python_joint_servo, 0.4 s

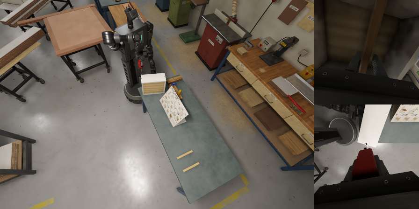R joints 143 28 -119 116 -69 41 -88, 443 -214 534, 0 0 -100, 99 -15 0, 42. L joints -2 2 -33 87 -4 5 0, 504 -43 140, 79 -61 0, 61 79 0, 34. Torso joints 872. Base. Camera 1291 -880 1575, -31 36 -88, 71 70 4
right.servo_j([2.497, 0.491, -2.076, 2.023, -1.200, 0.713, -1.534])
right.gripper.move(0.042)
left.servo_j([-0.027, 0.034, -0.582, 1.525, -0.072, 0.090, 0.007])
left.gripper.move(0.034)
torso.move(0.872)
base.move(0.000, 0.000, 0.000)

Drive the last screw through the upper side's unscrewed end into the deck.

right.servo_j([2.499, 0.490, -2.075, 2.022, -1.201, 0.716, -1.534])
right.gripper.move(0.032)
left.servo_j([0.080, -0.042, -0.586, 1.376, -0.071, 0.109, 0.001])
left.gripper.move(0.030)
